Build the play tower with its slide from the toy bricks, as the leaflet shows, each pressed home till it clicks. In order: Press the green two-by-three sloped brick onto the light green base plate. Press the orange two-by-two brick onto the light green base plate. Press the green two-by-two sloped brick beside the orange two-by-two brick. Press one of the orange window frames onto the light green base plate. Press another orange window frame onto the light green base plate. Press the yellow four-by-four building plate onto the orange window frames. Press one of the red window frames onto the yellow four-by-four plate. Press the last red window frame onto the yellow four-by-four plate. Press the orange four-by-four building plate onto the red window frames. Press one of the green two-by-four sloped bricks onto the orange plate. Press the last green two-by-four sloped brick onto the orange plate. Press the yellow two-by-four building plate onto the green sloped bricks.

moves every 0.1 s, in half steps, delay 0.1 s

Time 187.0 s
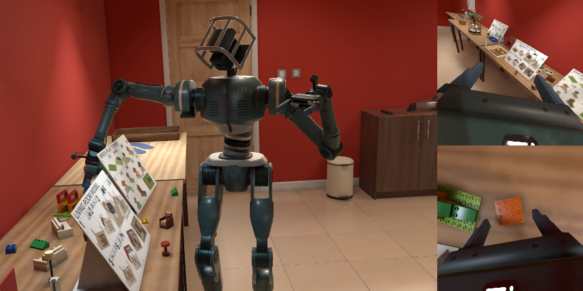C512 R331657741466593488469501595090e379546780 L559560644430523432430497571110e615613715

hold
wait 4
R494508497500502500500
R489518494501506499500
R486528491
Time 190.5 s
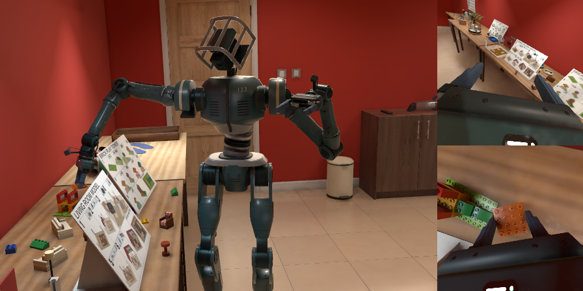C512 R328647730469593482448500585063e379545780 L559560644430523432430497571110e615613715

R500462436499460499500
R502462435500460500500
R502462435500460500500
R503462436497460500500
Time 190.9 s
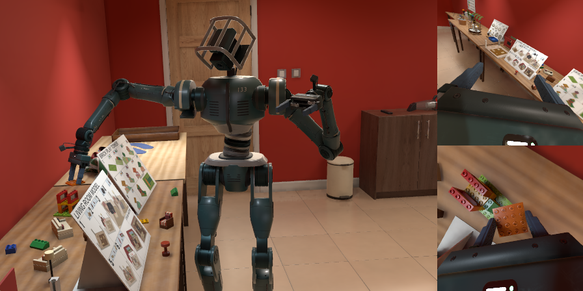C512 R328640718475593475428500570063e379547780 L559560644430523432430497571110e615613715

R502462438497458500500
R502464438500460500500
R503472442500462500500
R504488446500464500500
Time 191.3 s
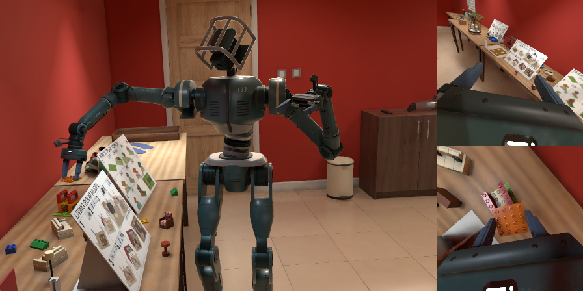C512 R329631704485593468410500543063e377553776 L559560644430523432430497571110e615613715

R504512460499468501500
R503534475499476501500
R500540489500486500500
R502534496500494500500
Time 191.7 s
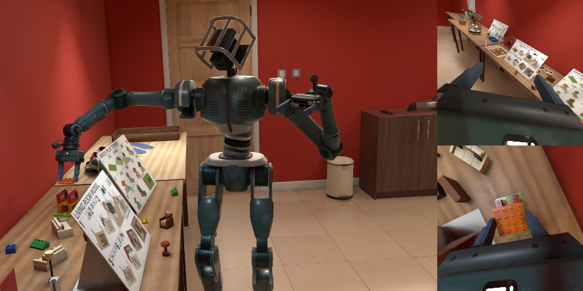C512 R329633697491593465403500525063e376557772 L559560644430523432430497571110e615613715

R500520500
hold
R499500501500500500500
hold
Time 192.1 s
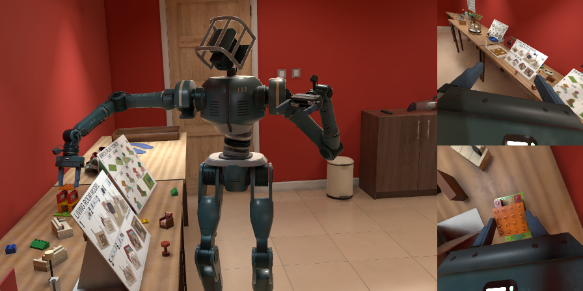C512 R329638696492593465402500522063e376560770 L559560644430523432430497571110e615613715

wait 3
R496500487
R494500476
R495502474501500499500
R496502482
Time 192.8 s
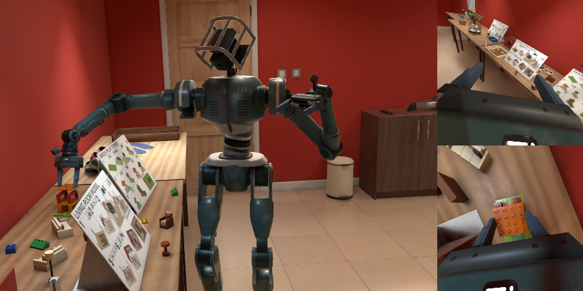C512 R328638693492593465402500522063e376563767 L559560644430523432430497571110e615613715

R496504490
R499506496
R500508500
R501508501
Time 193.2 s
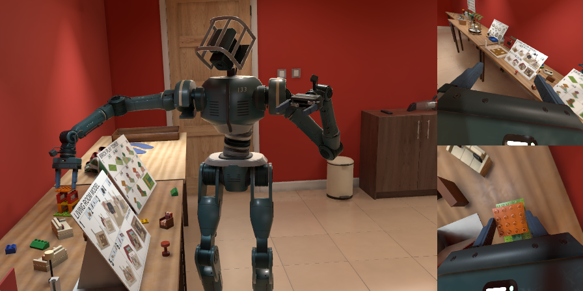C512 R328639691492593465403500522063e376564765 L559560644430523432430497571110e615613715

hold
hold
hold
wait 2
R501500499497500500500
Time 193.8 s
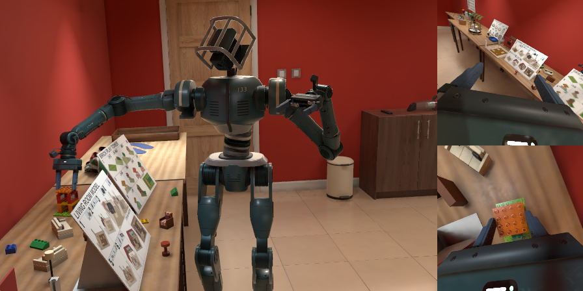C512 R328640691492593465403500522063e376564765 L559560644430523432430497571110e615613715

R501502499
R500506500
R500510500
R500514500
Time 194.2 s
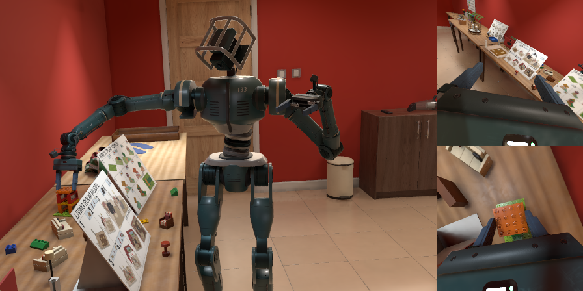C512 R328640691492593464403501522063e376564766 L559560644430523432430497571110e615613715

R500516500
R501524501501500499500
R503534500504500499500
R503534500503500500500
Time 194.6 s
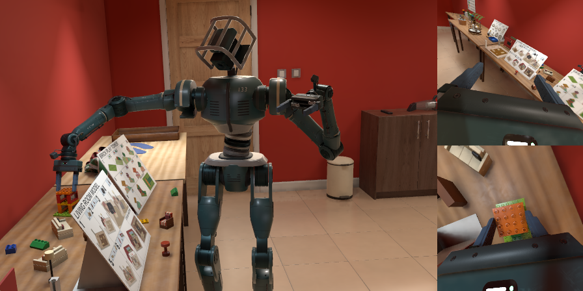C512 R328642691492593464402500522063e376565765 L560560644430522432430497571110e615613715

R503530500500500500500
R501530501500500497500
R501528501502500493500
R501516501503500494500
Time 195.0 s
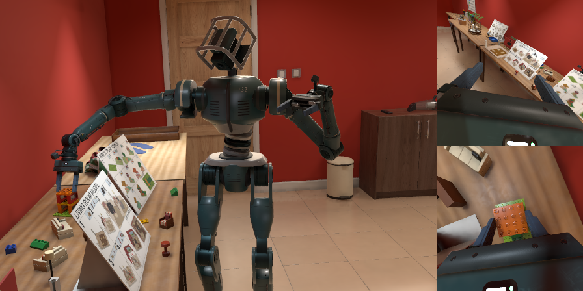C512 R328642691491592463402499522063e376565765 L560560644430522432430497571110e615613715

R501502501
R500500500
hold
hold
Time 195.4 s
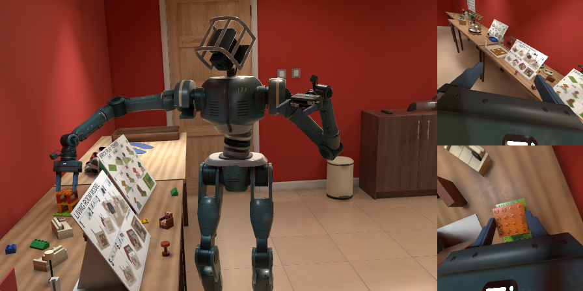C512 R328642691493593463402501522063e376565765 L559560644430523432430497571110e615613714

R501500501
hold
hold
R500500500500500500513
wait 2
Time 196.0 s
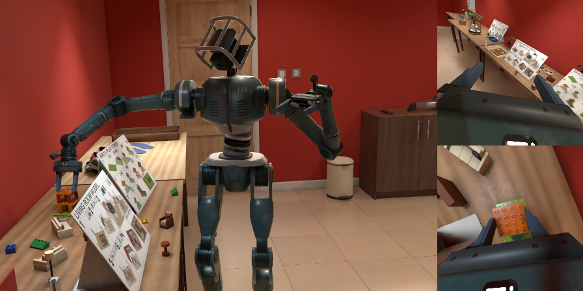C512 R328642691492593463402501522069e376565765 L559560644430523432430497571110e615613715

R500500500
hold
hold
R500486500
R500470500
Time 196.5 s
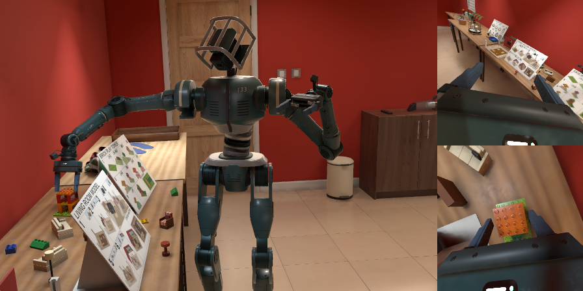C512 R328642691493593464402501522076e376565765 L559560644430523432430497571110e615613715

R499448499
R499434499
R497418500
R499406499501500501500
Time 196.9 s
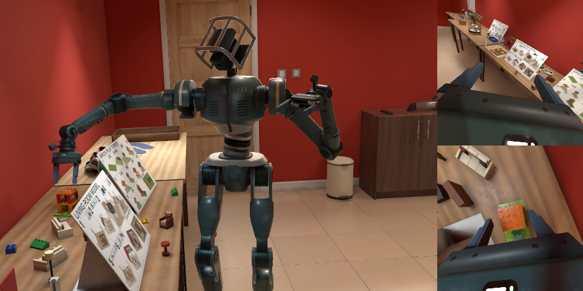C512 R328630691493593464402501522076e376561768 L559560644430523432430497571110e615613715

R500400500
R500404500
R497416500
R499428499
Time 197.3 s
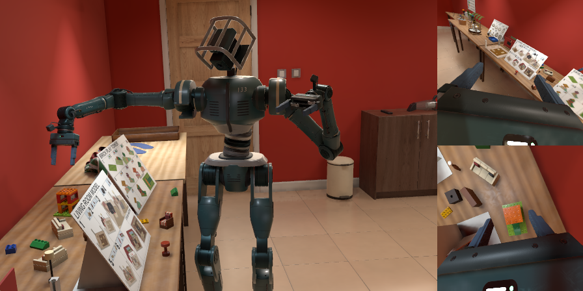C512 R328610691492593464402500522076e376557771 L559560644430523432430497571110e615613715

R499444499
R499460499
R499480499
hold
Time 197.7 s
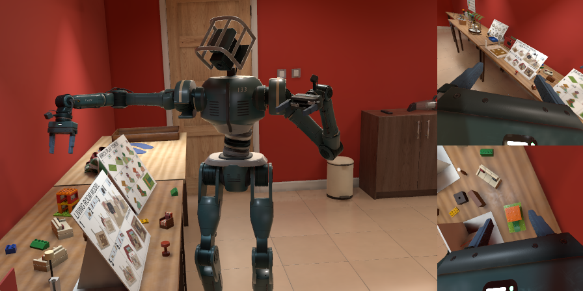C512 R328600691492593464402500522076e376557771 L559560644430523432430497571110e615613715

hold
R500500500
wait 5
B500500499
B500501496
B500503491
B500504486
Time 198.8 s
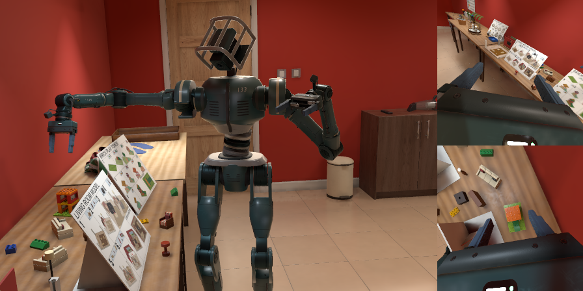C512 R328599692492593464403501522076e376557771 L559560644430523432430497572110e615613714

R501500501 B500506481
B500507475
B500508470
B501509466
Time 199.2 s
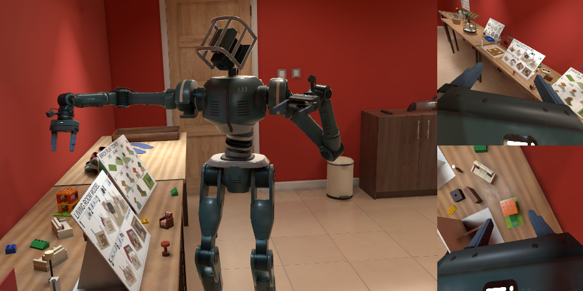C512 R326600704490593465404501529076e380557781 L554560641426523437435497576110e615613706

B501511462
B501513457
B501514453
B501514449
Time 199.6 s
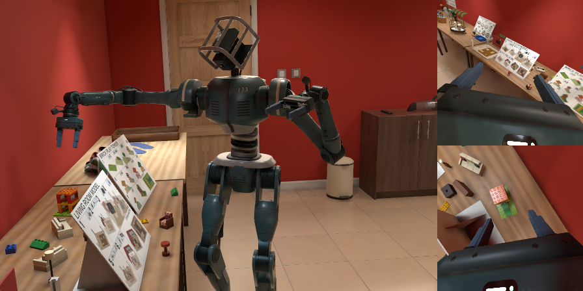C512 R325600721487593466407501538076e386557791 L545560636420523445443497582110e613613696

B501515445
B501517440
B502518436
B502519433
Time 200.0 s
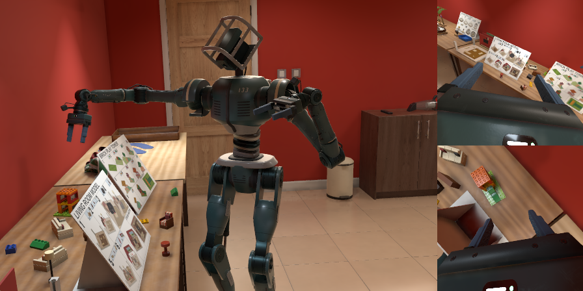C512 R328600753481593469416501554076e403556814 L529560630411523460459497591110e605613674

B502520431
B502521427
B502521424
B502522422
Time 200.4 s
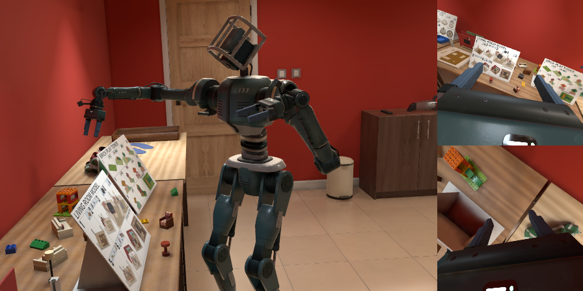C512 R337600783475593473427501568076e418556828 L512560626405523477475497597110e597613659

B503523418
B503524416
B503524414
B502524414
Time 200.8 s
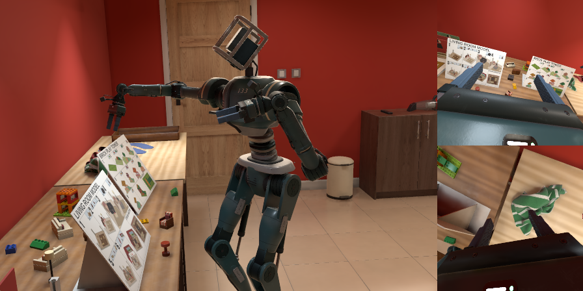C512 R356600820470593479445501583076e445556845 L490560627403523499499497600110e579613639

B503524413
B503525410
B503526410
B503526409
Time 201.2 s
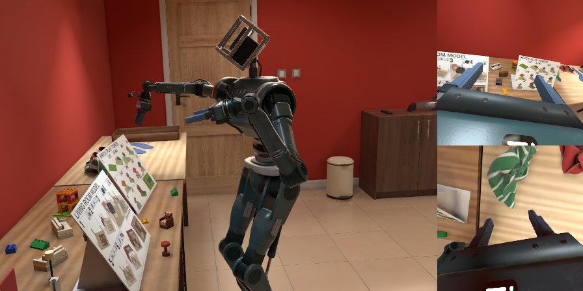C512 R390600858465593489471501596076e487556857 L463560634406523527527497596110e549613619

B503526409
B503525410
B503525409
B503525410
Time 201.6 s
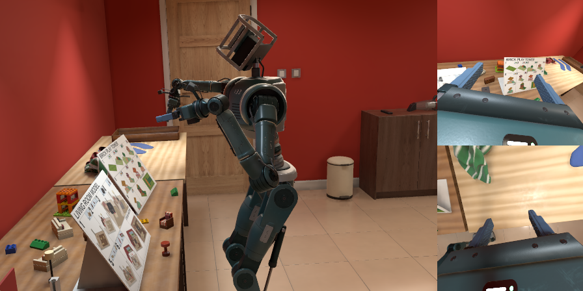C512 R429600883463593498496501600076e523556856 L442560647417523550551497586110e521613610

B503525410
B502525412
B502525414
B502524416
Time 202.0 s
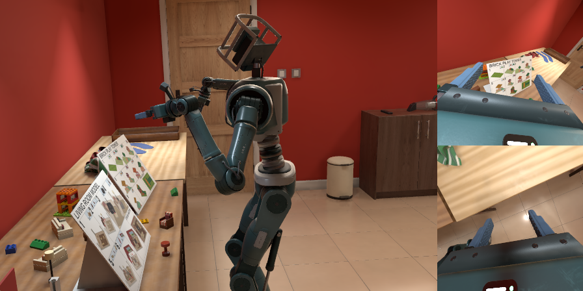C512 R468600895464593507519501598076e548556850 L427560663430523568569497572110e499613609

B503523417
B503522420
B502522422
B502521425
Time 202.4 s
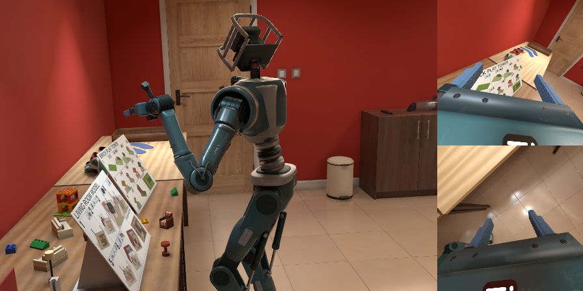C512 R510600899466593515542501591076e578556835 L415560683449523583585497553110e472613613

B502521428
B502520431
B502519434
B502517437
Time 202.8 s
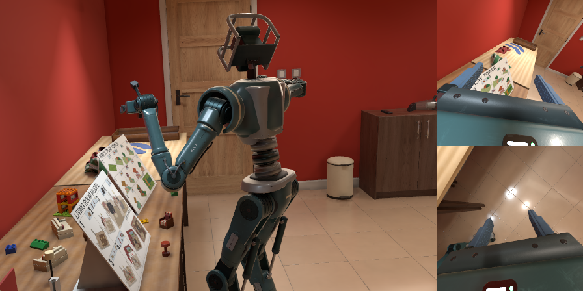C512 R548600893470593522560501580076e600556816 L409560702467523592594497534110e450613622

B501516441
B501515445
B501515449
B501514453
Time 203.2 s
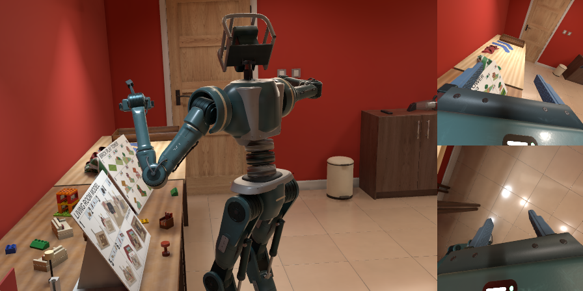C512 R580600881475593527575501567076e618556794 L407560721485523596599497516110e430613635

B501512458
B501510463
B501509467
B500508472
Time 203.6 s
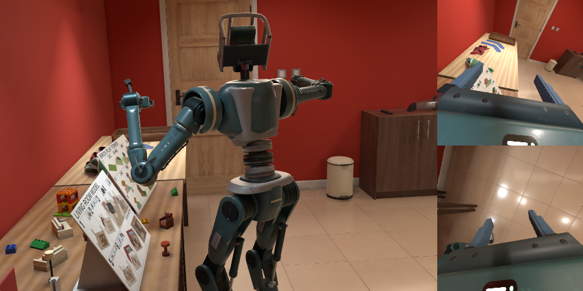C512 R598600871478593530582501557076e625556781 L408560732497523597600497504110e421613644

B500507476
B500505482
B500504487
B500502492
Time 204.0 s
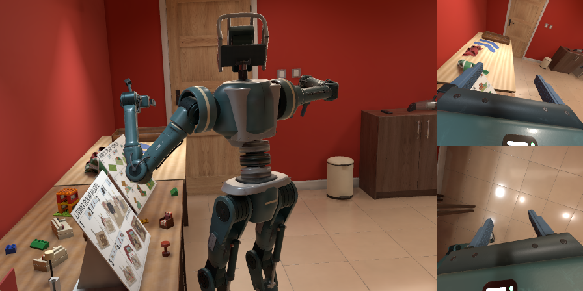C512 R607599865480593531585501552076e628556775 L408560738503523597600497498110e417613648

hold
hold
hold
hold
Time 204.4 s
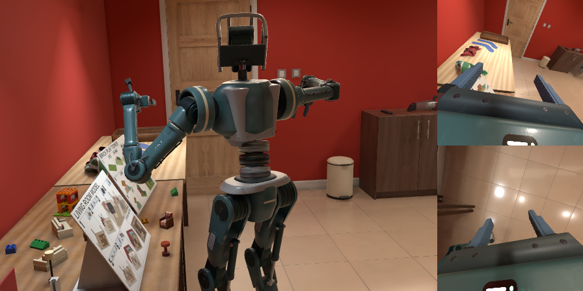C512 R609600863481593531586501551076e629556773 L409560739504523597600497496110e416613649

hold
E506500
E524500
E552500
E585500
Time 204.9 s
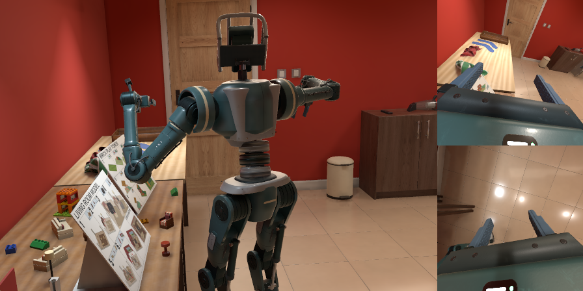C512 R609600863481593531586501551076e629557773 L409560739504523597600497497110e416613649

E615501
E639501
E656502
E665501
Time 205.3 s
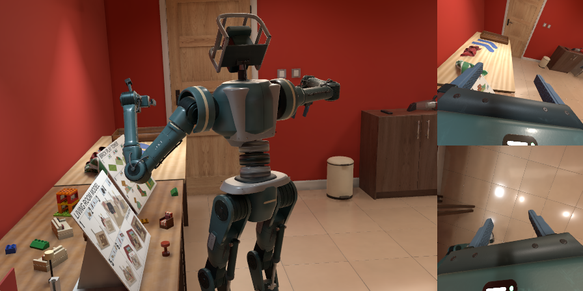C512 R609600863481593531586501551076e629557773 L409560739504523597600497497110e416613649

E665501
E654501
E636501
E610501
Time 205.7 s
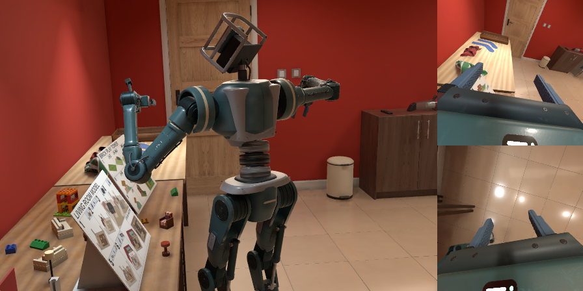C512 R609600863481593531586501551076e629557773 L409560739504523597600497497110e416613649

E578501
hold
hold
hold
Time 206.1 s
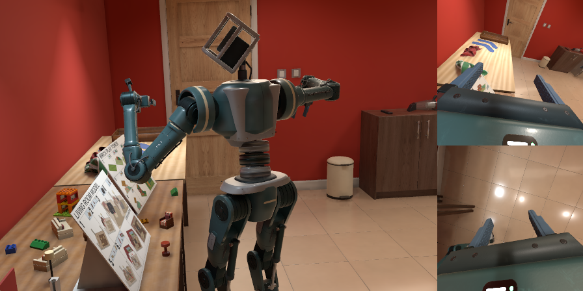C512 R609600863481593531586501551076e629557773 L409560739504523597600497497110e416613649

hold
hold
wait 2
L500500498494500500480
L502502498488500498500
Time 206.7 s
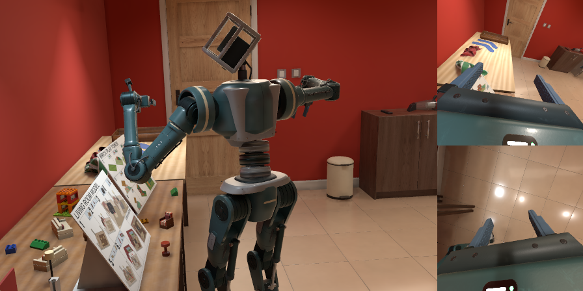C512 R609600863481593531586501551076e629557773 L409560739504523597600497497110e416613649

L502502496480500499500
L504504494474502499500
L504504492468502497500
L504504490464500497500
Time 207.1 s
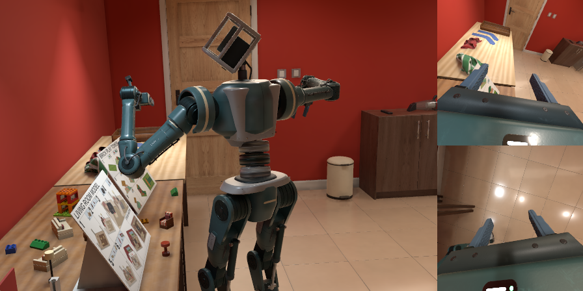C512 R609600863481593531586501551076e629557773 L409561738505535594600496497090e410605647

L506504490460500497500
L506506490460500497500
L508510492462498497500e468408491
L510514492462496497500e472422503
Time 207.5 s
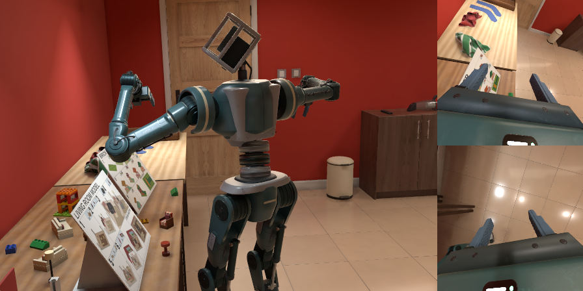C512 R609600863481593531586501551076e629557773 L410562736506559580600492498090e400586643

L510520494462494497500e477440525
L512528498462490497500e479468549
L518536506464486497500e484486564
L524546511466484497500e488488564
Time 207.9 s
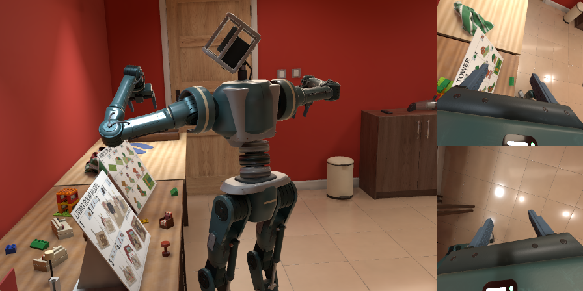C512 R609600863481593531586500551076e629557773 L412566735504579561599491505090e395574648

L530558519470478495500e489484544
L535572525476470495500e493494540
L539584535484466496500e499514550
L541590541490464496500
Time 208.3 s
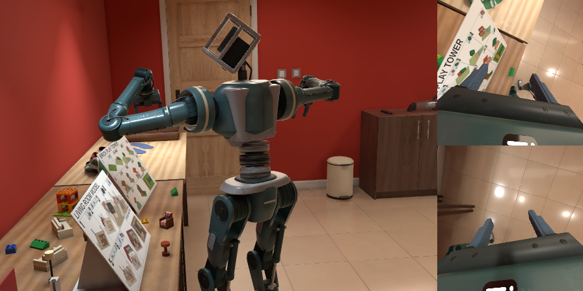C512 R609600863481593531586500551076e629557773 L418578739498590543597490524090e393572659

L539594543494462498500
L533594543496460500500
L527594541498460500500
L521594537496460498500
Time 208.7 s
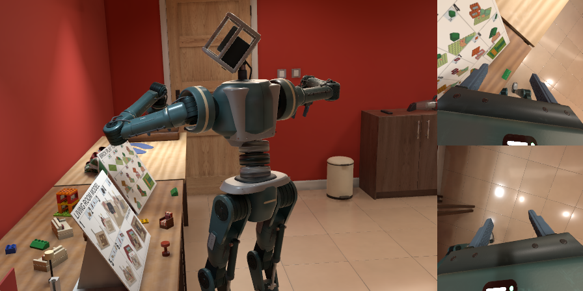C512 R609600863481593531586500551076e629556773 L426597747489593536587491549090e394580671

L513594534494460496500
L505594530492462494500
L495594528492462494500
L487592524492462492500
